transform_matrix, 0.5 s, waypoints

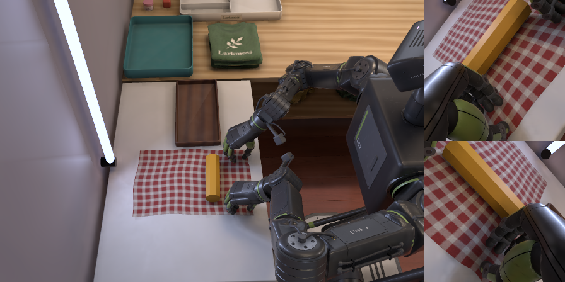R 401 -160 15, -1 -1 -100, 98 20 -1, 18, tips 15 30 124, 21 64 126, 4 62 126, -12 62 122, -28 65 109. L 399 14 15, 0 0 -100, -92 40 0, 21, tips 14 -28 125, 21 -64 125, 4 -64 125, -12 -65 121, -28 -65 109. Base. Camera 503 644 1085, -1 -63 -78, -100 2 0
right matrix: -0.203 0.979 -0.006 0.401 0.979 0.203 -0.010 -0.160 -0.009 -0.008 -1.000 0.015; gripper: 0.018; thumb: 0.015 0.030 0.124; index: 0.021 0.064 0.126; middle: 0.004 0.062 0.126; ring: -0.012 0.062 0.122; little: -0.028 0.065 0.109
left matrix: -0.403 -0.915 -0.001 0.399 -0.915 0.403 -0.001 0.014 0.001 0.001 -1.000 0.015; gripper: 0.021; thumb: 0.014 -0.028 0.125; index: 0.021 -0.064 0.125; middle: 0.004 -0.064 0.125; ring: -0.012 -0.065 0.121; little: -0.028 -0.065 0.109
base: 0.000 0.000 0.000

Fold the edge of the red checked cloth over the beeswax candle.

right matrix: -0.206 0.978 -0.011 0.403 0.979 0.206 -0.007 -0.160 -0.004 -0.012 -1.000 0.011; gripper: 0.000; thumb: 0.015 0.038 0.124; index: 0.021 0.051 0.125; middle: 0.004 0.051 0.125; ring: -0.012 0.051 0.122; little: -0.028 0.055 0.109
left matrix: -0.394 -0.919 -0.004 0.403 -0.919 0.394 0.002 0.012 0.000 0.005 -1.000 0.013; gripper: 0.003; thumb: 0.015 -0.039 0.124; index: 0.021 -0.055 0.125; middle: 0.004 -0.056 0.125; ring: -0.012 -0.058 0.121; little: -0.028 -0.053 0.110
